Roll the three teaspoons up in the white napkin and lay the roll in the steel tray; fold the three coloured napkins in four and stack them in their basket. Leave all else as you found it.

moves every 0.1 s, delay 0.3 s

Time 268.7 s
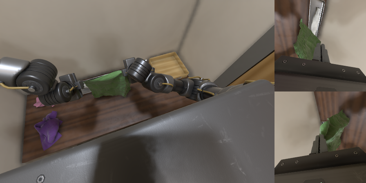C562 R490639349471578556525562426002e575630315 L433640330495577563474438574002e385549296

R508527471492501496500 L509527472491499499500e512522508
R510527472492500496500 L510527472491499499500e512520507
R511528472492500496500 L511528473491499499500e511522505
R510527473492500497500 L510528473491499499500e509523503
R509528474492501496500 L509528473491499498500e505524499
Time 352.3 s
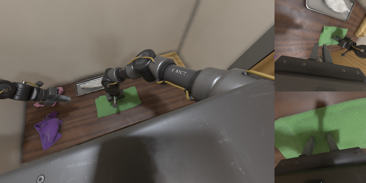C562 R468709336500600501406500467040e514599329 L402669323551584517580446527014e357575259

hold
Le500504498
Le501512496
Le502518493
Le502518492
Le503519493
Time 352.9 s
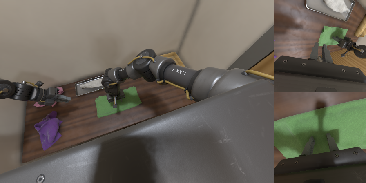C562 R468709336500600501406500467040e514599329 L402669323551584517580446527014e357577258

Le504520493
Le505520494
Le506520495
Le507520496
Le509522496
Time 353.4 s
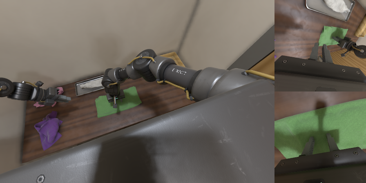C562 R468709336500600501406500467040e514599329 L402669323551584517580446527014e359586254

R501501499499500500497 L502501501500500501522e509519499
R502497499 L508503504499500503500e509513505
R502491499500501499500 L516505508498500505500
R502486499 L525508512497500507500
R502485497501501500500 L532510516496500508500
